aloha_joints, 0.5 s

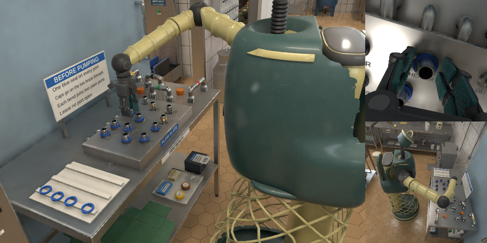R joints 104 49 67 113 94 76 -108, 680 -206 70, -1 0 -100, -19 -98 0, 48. Torso joints 628. Base. Camera 51 925 750, 27 -81 -51, -96 -28 -6
[1.811, 0.863, 1.170, 1.972, 1.641, 1.318, -1.882, 0.43, 0.628, 0.000, 0.000, 0.000]

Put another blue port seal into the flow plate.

[1.844, 0.858, 1.184, 1.976, 1.675, 1.345, -1.879, 0.43, 0.628, 0.000, 0.000, 0.000]
